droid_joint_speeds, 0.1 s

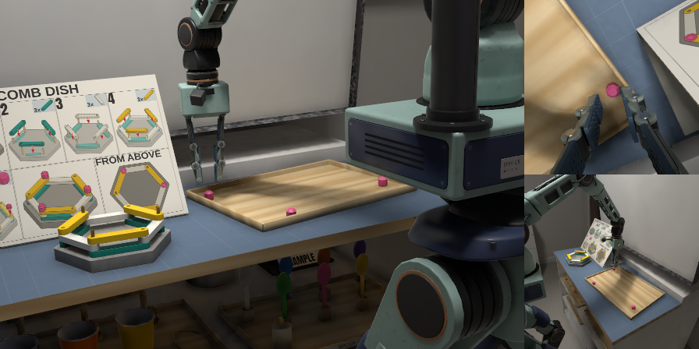R joints -20 57 -5 80 6 44 28, 590 172 67, 0 0 -100, 25 97 0, 27. Torso joints 371. Base. Camera -672 683 416, 86 -43 -26, -46 -89 -4

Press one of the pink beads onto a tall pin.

[0.09, 0.01, 0.15, -0.02, -0.19, -0.01, -0.56, 0.80, 0.000, 0.000, 0.000, 0.00]
